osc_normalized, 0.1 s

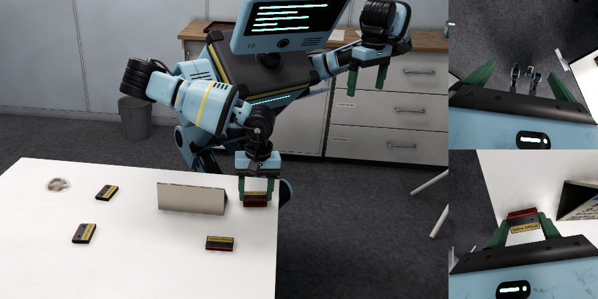R 530 -290 29, -1 1 -100, -51 -86 0, 61. L 503 109 243, 0 0 -100, 0 -100 0, 110. Camera 1267 -873 652, -74 49 -46, 54 84 2

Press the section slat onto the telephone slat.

[0.000, 0.000, -0.017, 0.000, 0.000, 0.000, 0.16, 0.000, 0.000, 0.000, 0.000, 0.000, 0.000, -1.00]
